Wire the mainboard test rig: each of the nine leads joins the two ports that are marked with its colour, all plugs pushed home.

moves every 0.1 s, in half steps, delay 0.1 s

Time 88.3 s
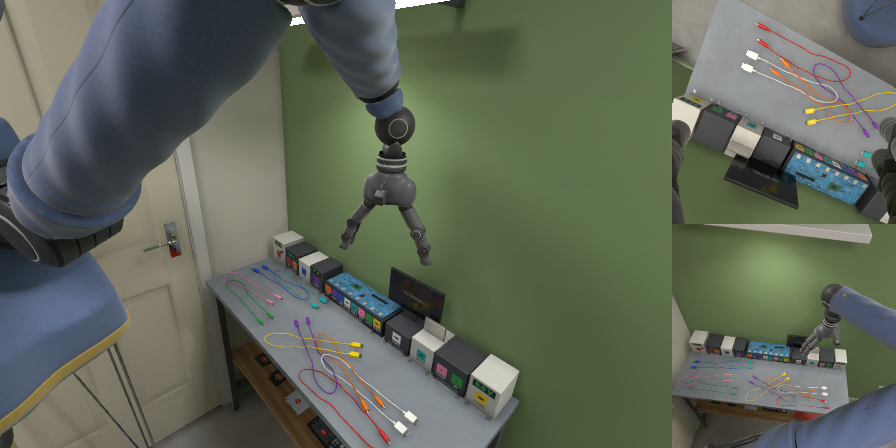C525 R529594411500600500410500544152t500408677i515590678m485590678e494480309

hold
hold
hold
hold
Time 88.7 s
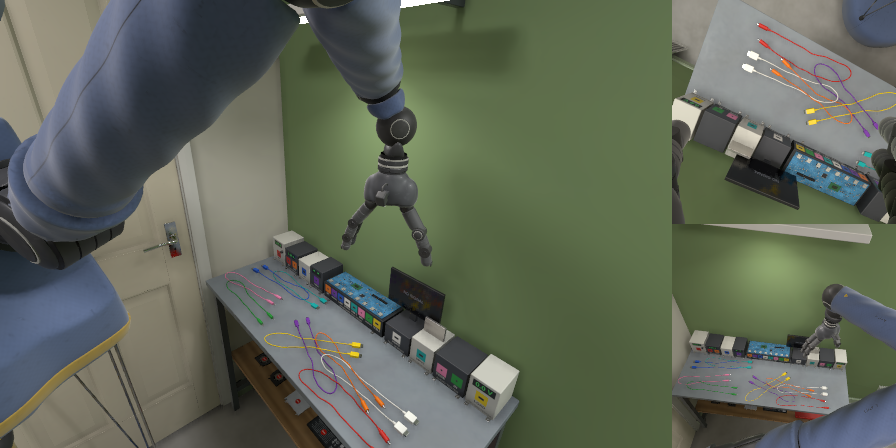C525 R530594410500600500410500544152t500408677i515590678m485590678e494479310

hold
hold
hold
hold
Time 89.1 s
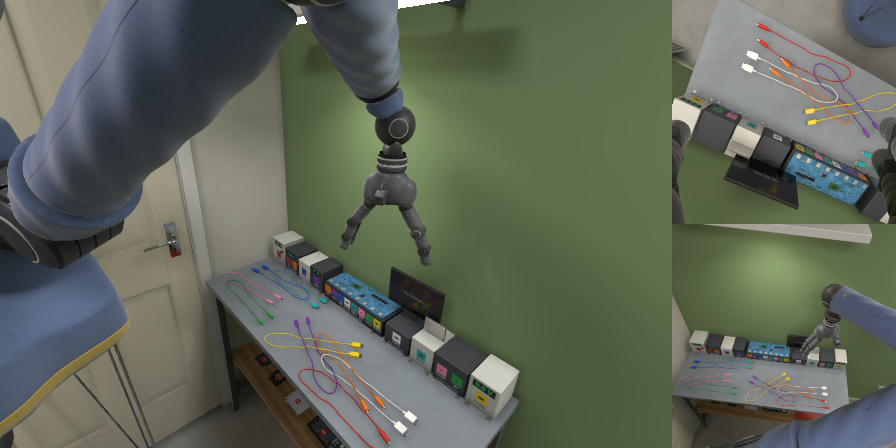C525 R530594410500600500410500544152t500408677i515590678m485590678e494479310

hold
hold
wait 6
R496498498
R499506492500502500500
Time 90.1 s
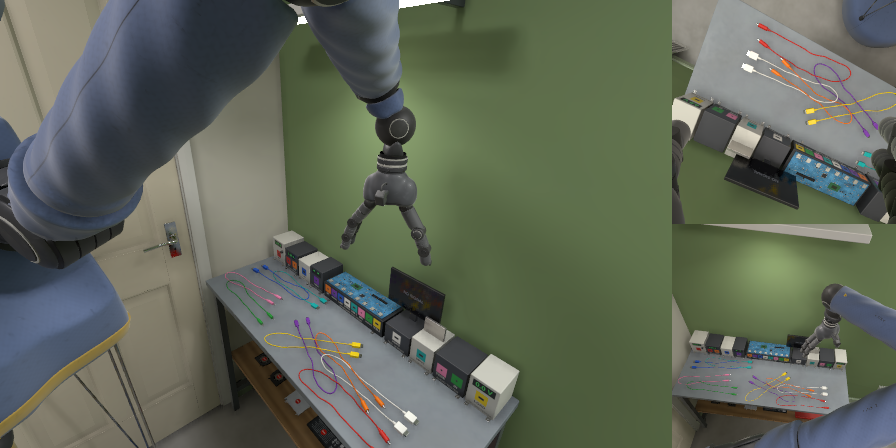C525 R530594410500600500410500544152t500408677i515590678m485590678e494479310

R501514486500506500500
R504524478500508498500
R507532473500510498500
R507542467502512498500
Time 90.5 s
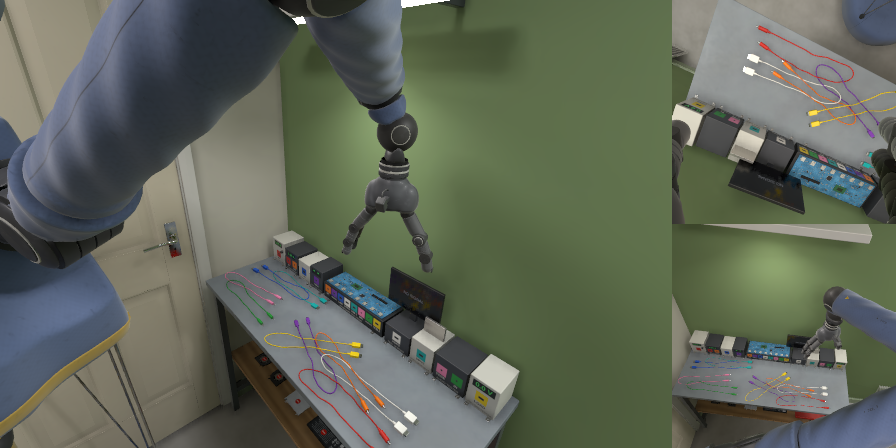C525 R531597408500600500412500547152t500408677i515590678m485590678e495482308

R508550465502512498500e511544467
R504556462500514500500e515550469
R502564462500516500500e515552471
R498568462500516498500e513556471
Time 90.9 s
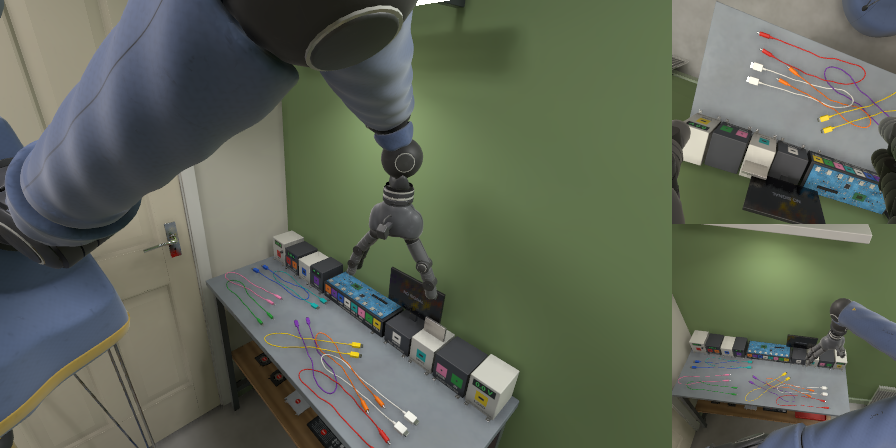C525 R533609400500600501417500555152t500408677i515590678m485590678e497490301

R494572463500514498500e513556471
R489574467500514500500e515558475
R487574471500514500500e514558477
R484574476498514500500e516558482
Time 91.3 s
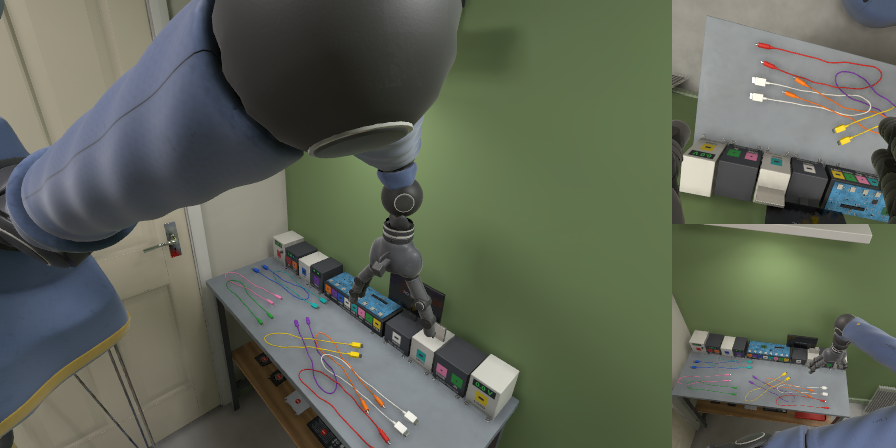C525 R533625392500600501423500564152t500408677i515590678m485590678e499501295

R482568480498512500500e516556486
R480564484500510500500e512550485
R479556488500508500500e511546489
R479550490500508500500e511542493
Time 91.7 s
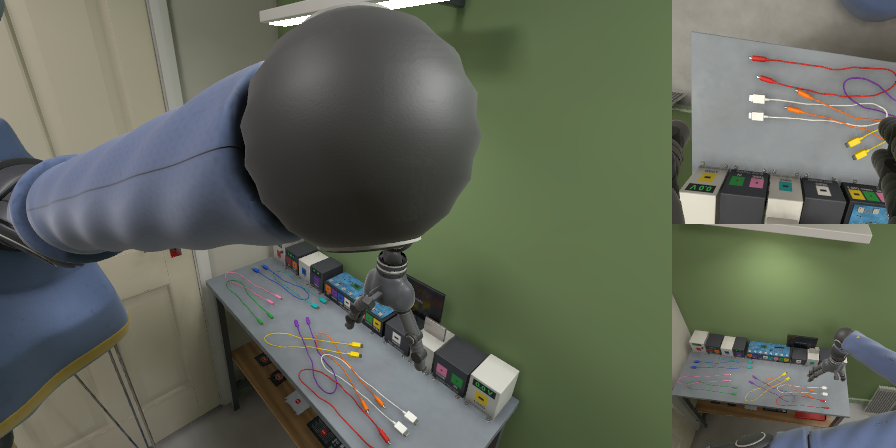C525 R529641388500600501430499571152t500408677i515590678m485590678e502513291

R481542492498508500500e511536495
R483534494e508528497
R486524497500502500500e504520496
R490512497500502500500e502512498
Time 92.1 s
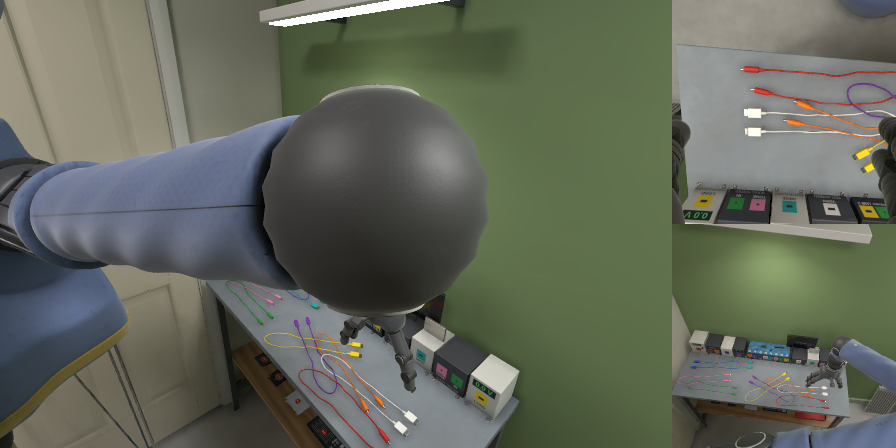C525 R526652386500600500433500575152t500408677i515590678m485590678e504521290

R492502499e502506500
hold
hold
R498498500
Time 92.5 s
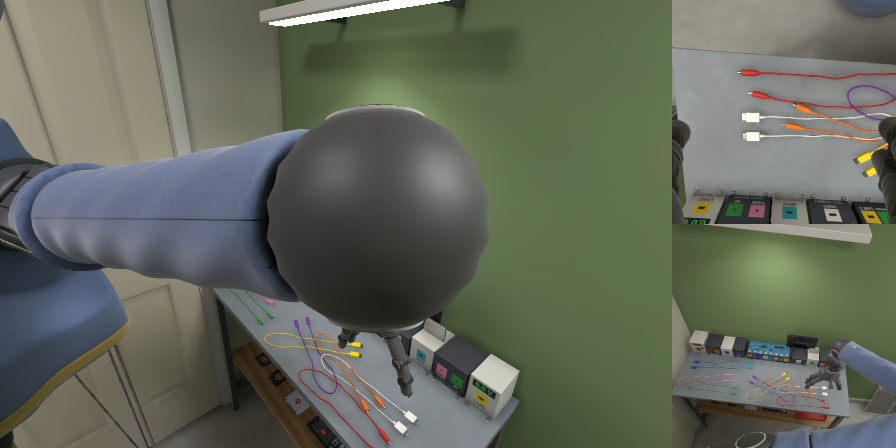C525 R525654386499600500434500575152t500408677i515590678m485590678e504523290

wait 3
R494494499
hold
hold
R496496498
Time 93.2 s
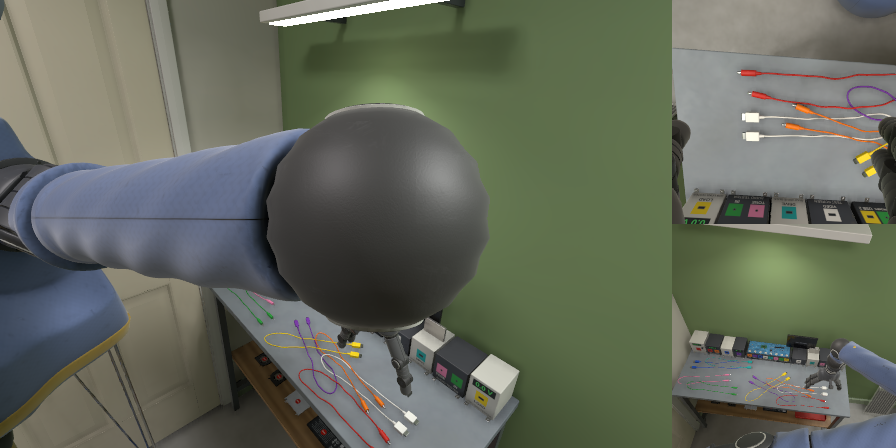C525 R525653386500600500434500575152t500408677i515590678m485590678e504523290

hold
R496496502
R484496514
R469498531
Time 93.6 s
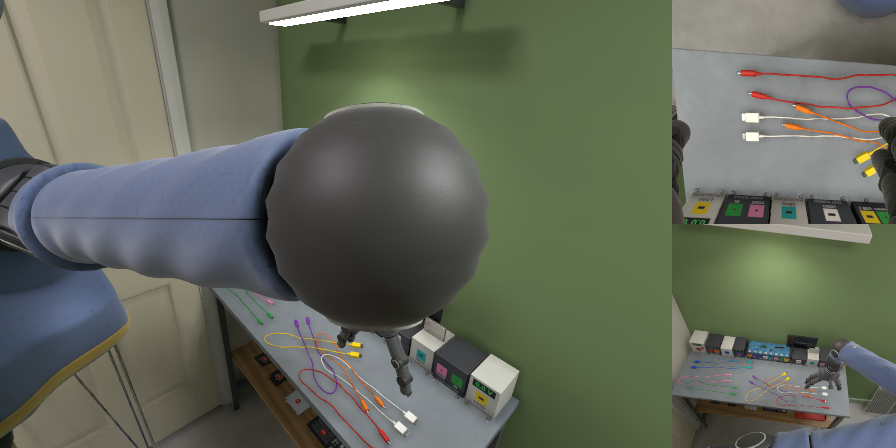C525 R524653386500600500434500575152t500408677i515590678m485590678e504522290

R452498553
R438496570500500498500
R425498583
R423498585
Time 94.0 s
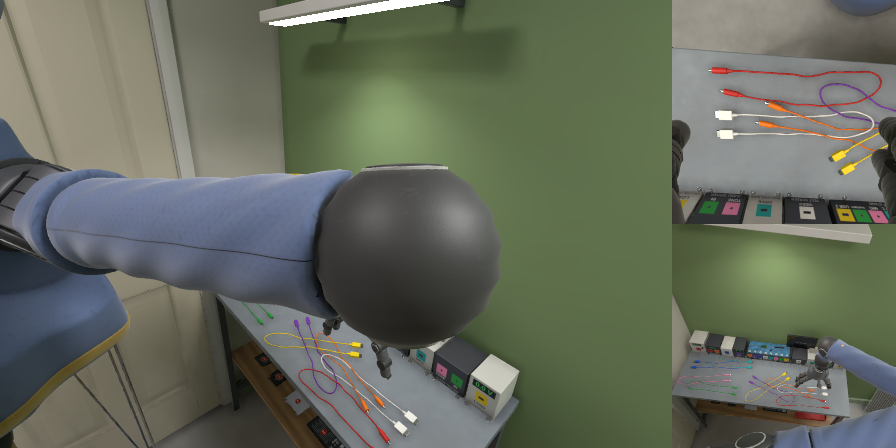C525 R513653399500600500434500575152t500408677i515590678m485590678e510531296

R443498560
R475496526
R489496507
R492496503
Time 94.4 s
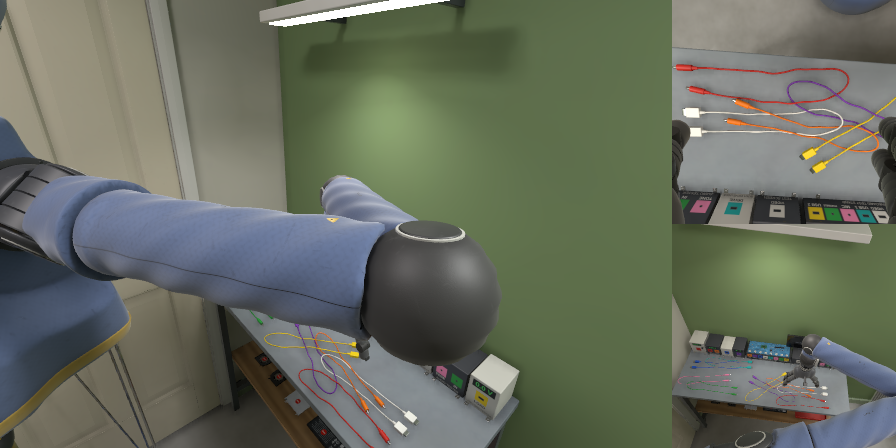C525 R504653409500600500434500575152t500408677i515590678m485590678e518547306

R491498505
R491498505
R491498505
R491496505
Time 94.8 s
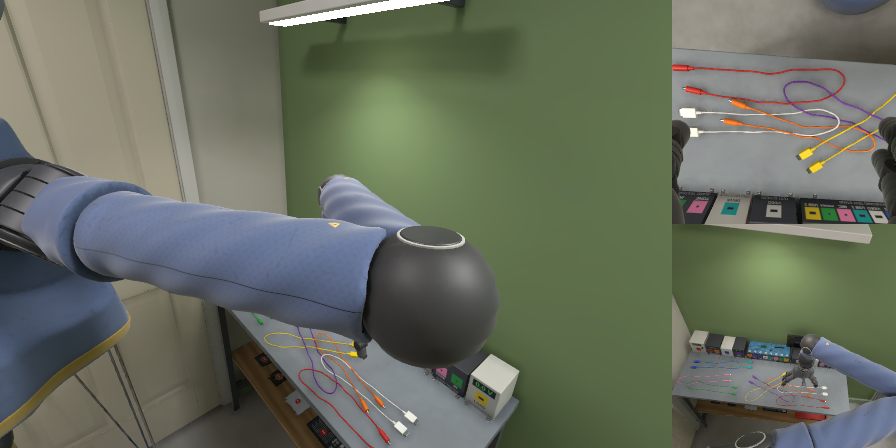C525 R503653411500600500434500575152t500408677i515590678m485590678e519548307

R491496505
R491496505
R493498505
R493498505
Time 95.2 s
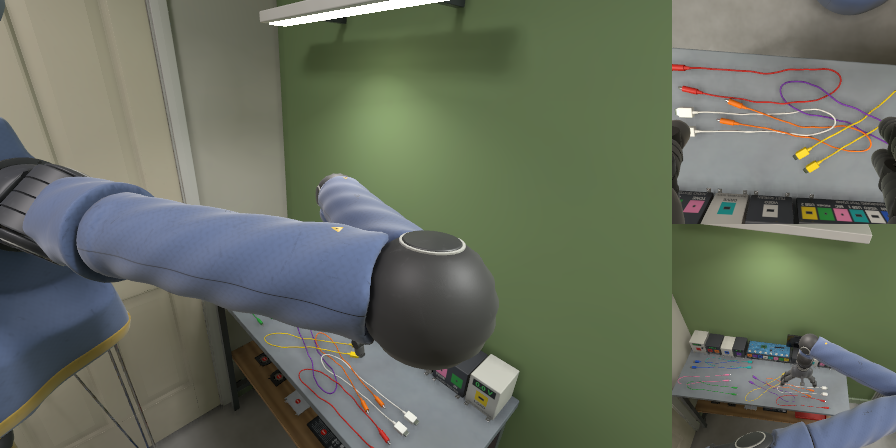C525 R502653412500600500434500575152t500408677i515590678m485590678e520550308

R491496505
R491496505
R491496505
R491498507e500494504
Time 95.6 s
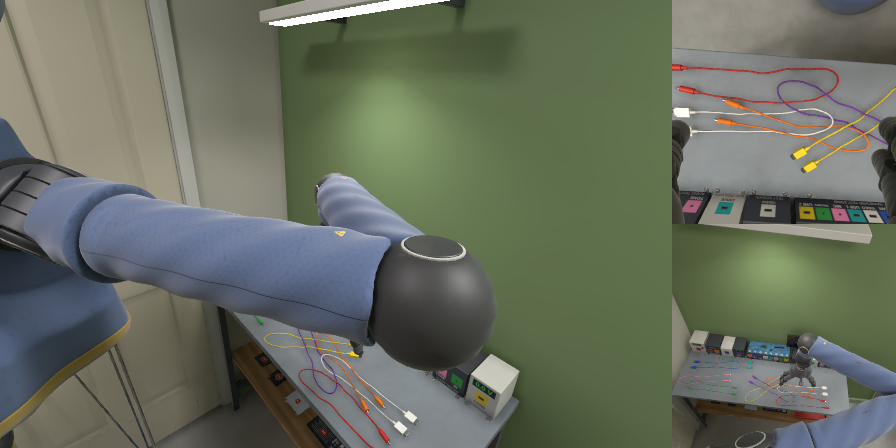C525 R501653413500600500434500575152t500408677i515590678m485590678e520552310

R491498507e502490504
R491498505e502492502
R491496505
R491496505
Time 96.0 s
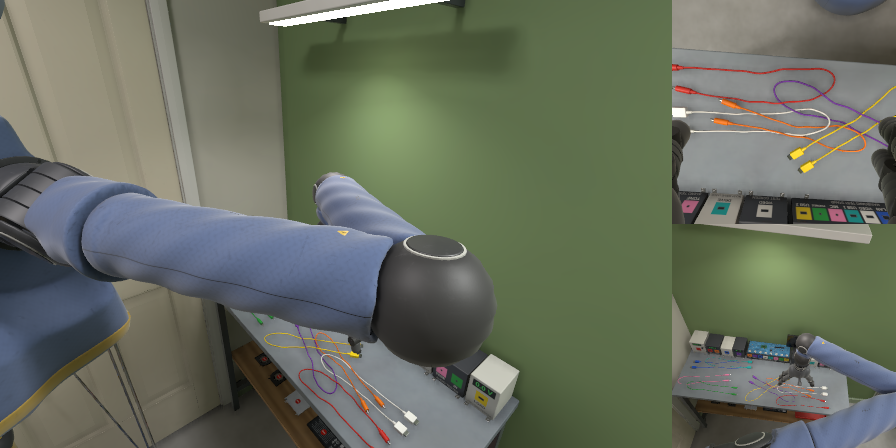C525 R500653414500600500434500575152t500408677i515590678m485590678e521553311

R491498505
R493498505
R491496505
R491496505
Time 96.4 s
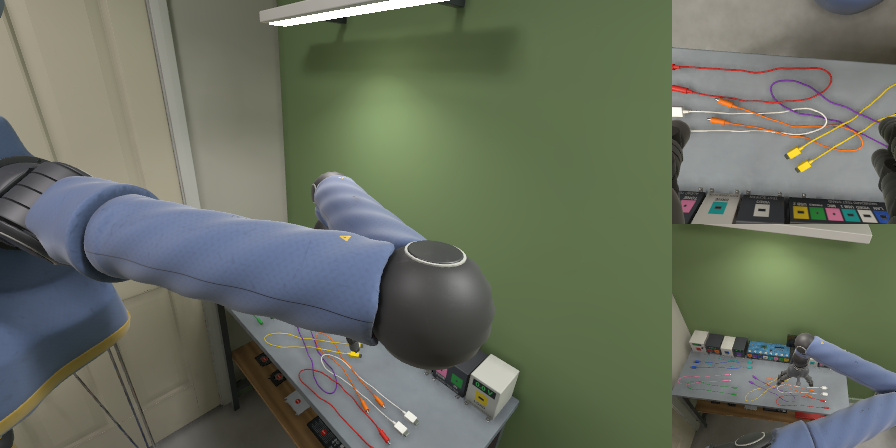C525 R499653416500600500434500575152t500408677i515590678m485590678e522555313

R491498505
R491498505
R492496503
R494496501
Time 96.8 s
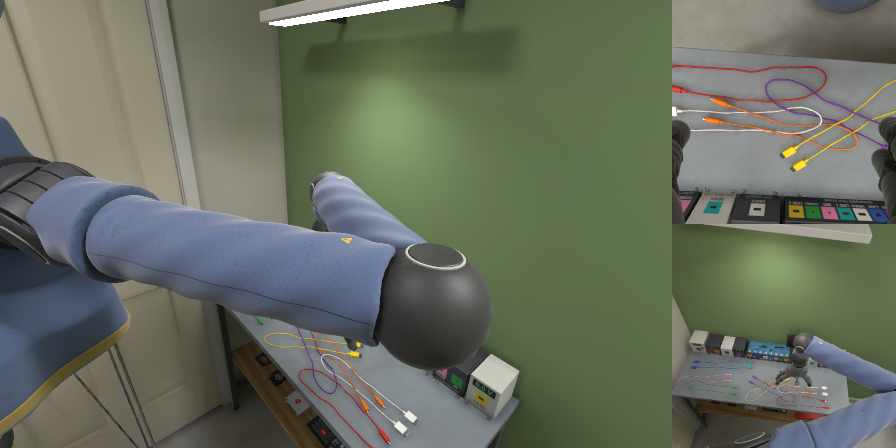C525 R497654417500600501434499575152t500408677i515590678m485590678e522556314

R494496501496502498500
R494496501
R494498501
R492500503e500492496
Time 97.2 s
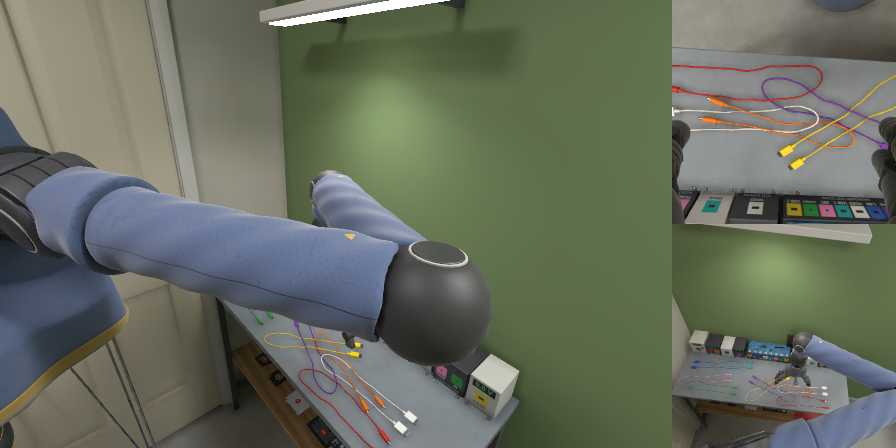C525 R497653418500600502435499576152t500408677i515590678m485590678e523556315

R487498509e507326549
R478492522498500500500e506322561
R461486542e508284597
R447478563e512268632
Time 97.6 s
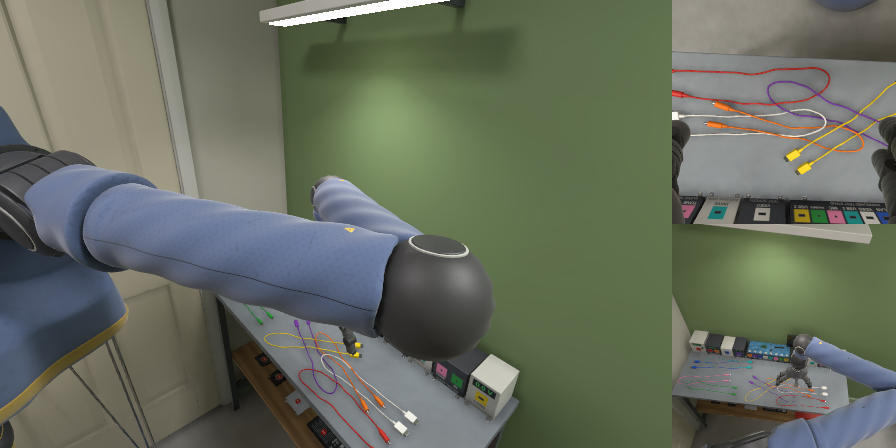C525 R497657416501600500437500577152t500408677i515590678m485590678e523554314

R433462582
R417458598
R402466612
R382478633
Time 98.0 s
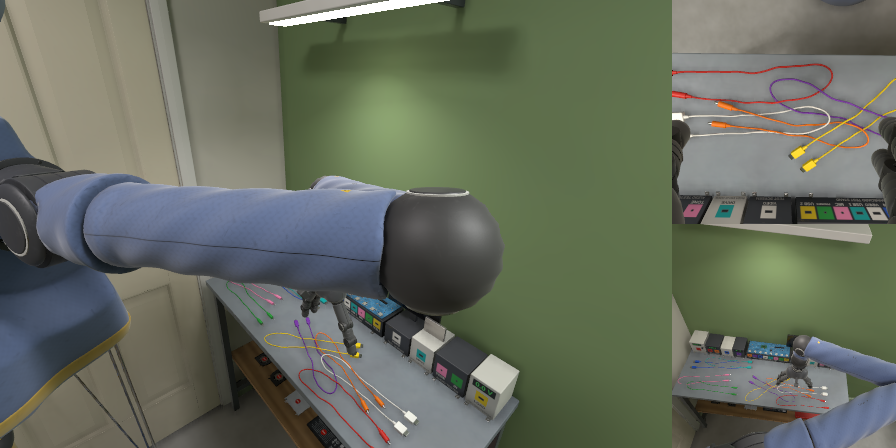C525 R498655416503600500439501579152t500408677i515590678m485590678e522542316

R364488651
R348496663
R331504674
R321510674
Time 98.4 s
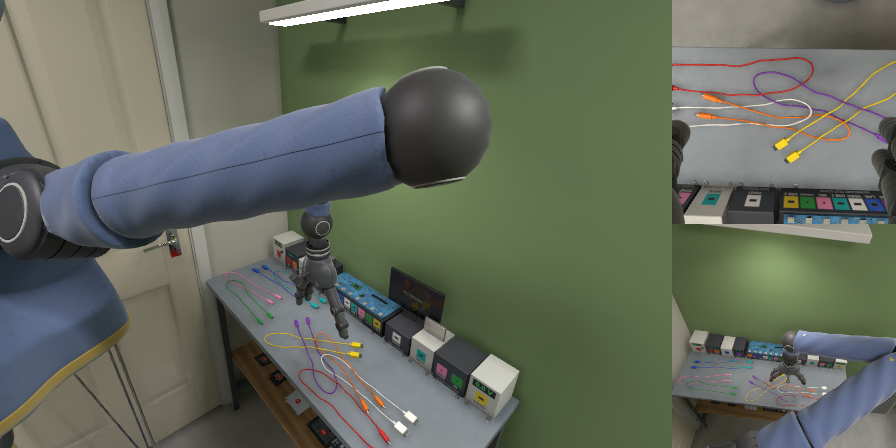C525 R492652427505600500439503579152t500408677i515590678m485590678e523517335

R325516661e475408801
R343518637
R380516594
hold
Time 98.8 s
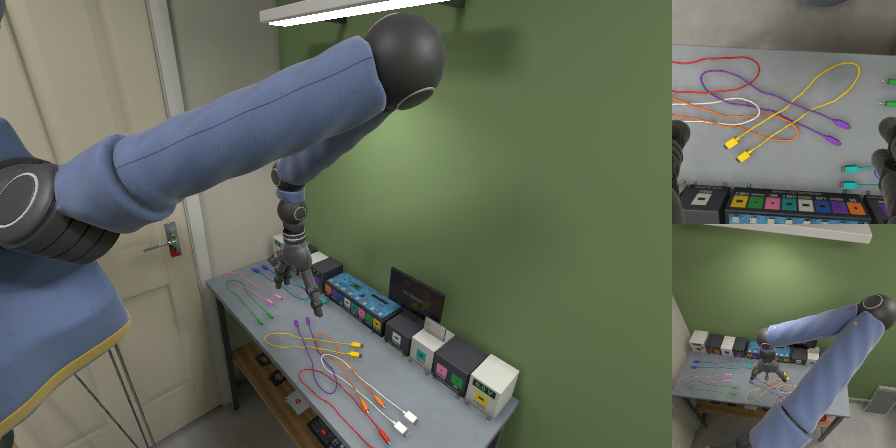C525 R473653448503600499435502576152t500408677i515590678m485590678e520501374

hold
hold
hold
hold
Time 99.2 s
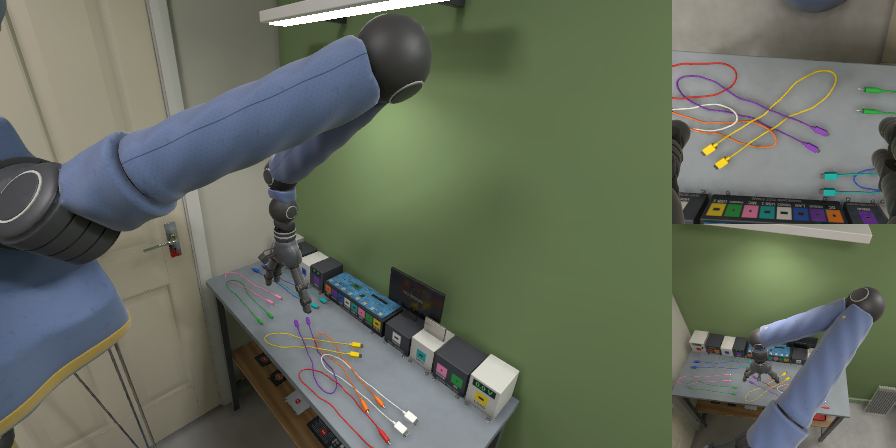C525 R468654450500600500435500576152t500408677i515590678m485590678e519500384

R497498506
R500498504
R500496500
hold
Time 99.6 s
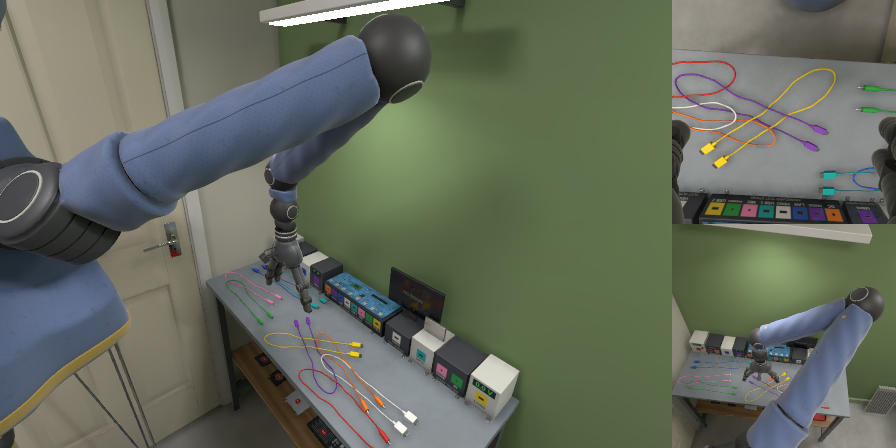C525 R468654452500600500435500576152t500408677i515590678m485590678e519500384

hold
R494498501
R482498516
R466498535
